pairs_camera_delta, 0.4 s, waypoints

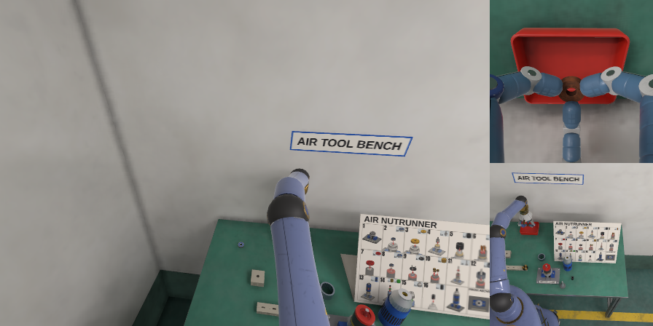R 203 274 943, 0 86 50, -80 -30 52, 20, tips 0 -18 132, 15 9 132, -16 9 132. Base. Camera 789, 0 -86 -51

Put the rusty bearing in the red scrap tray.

position x=+1 y=+28 z=+13 rotation rx=+0.1 ry=+0.0 rz=-0.1 grip=-14 thumb thumb_x=+0 thumb_y=+7 thumb_z=-5 index index_x=-9 index_y=-5 index_z=-6 middle middle_x=+10 middle_y=-6 middle_z=-7 | base forward=+0 left=+0 turn_left=+0.0
